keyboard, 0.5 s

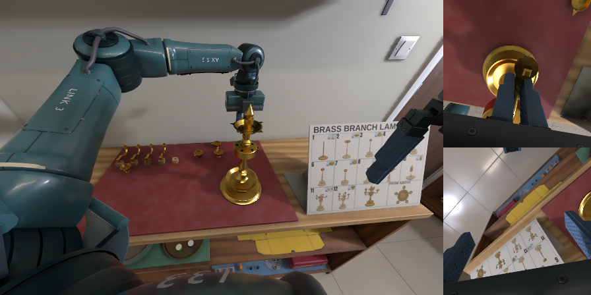R 260 145 110, 0 100 0, -90 0 44, 110. L 68 255 447, -1 100 4, 100 1 9, 9. Base. Head 26 37. Camera 488, 0 60 80, 100 0 0

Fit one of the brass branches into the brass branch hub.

L> f2 s2 x9
